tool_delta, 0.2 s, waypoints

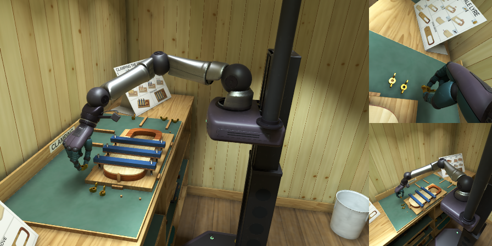R -325 541 829, 0 100 0, -47 0 -88, 4, tips 16 33 124, 16 61 125, 7 45 63, -10 43 56, -22 42 51. Base. Camera 647, 2 41 91, 100 -5 0

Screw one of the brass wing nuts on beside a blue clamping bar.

R491440481501501536496t501511497i501491497m500500500r500500500l500500500 B500500500
